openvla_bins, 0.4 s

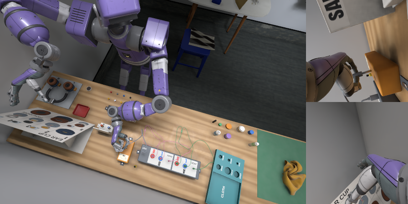R -516 -2 596, 4 96 29, -97 10 -22, 96, tips 15 -12 123, 21 106 124, 4 106 125, -13 107 122. L -152 268 819, 72 70 6, 60 -66 46, 1, tips 16 -34 106, 20 -57 108, 6 -45 63, -10 -43 55. Base. Camera 961, 5 -38 -92

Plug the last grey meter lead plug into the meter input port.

128 128 128 128 128 128 255 128 128 128 128 128 128 128 128 128 128 128 128 127 127 125 128 128 128 0 128 128 128 128 128 128 128 128 128 128 128 128 128 128 128
